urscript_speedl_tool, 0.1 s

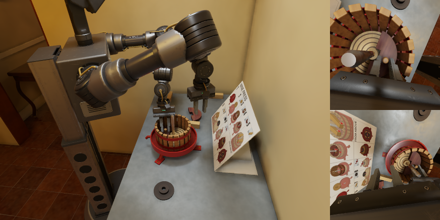R 126 524 741, 0 100 0, -96 0 -28, 30. L -41 663 788, 1 93 -36, -100 0 -2, 23. Base. Camera 783, -4 57 82, 100 7 0

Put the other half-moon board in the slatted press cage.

speedl(in_tool([-0.066, -0.028, 0.043, 0.02, -0.12, 0.00]), a=5) # right
rq_move(168) # right
speedl(in_tool([0.022, 0.005, -0.075, 0.00, 0.00, 0.00]), a=5) # left
rq_move(202) # left
set_base([0.000, 0.000, 0.00])
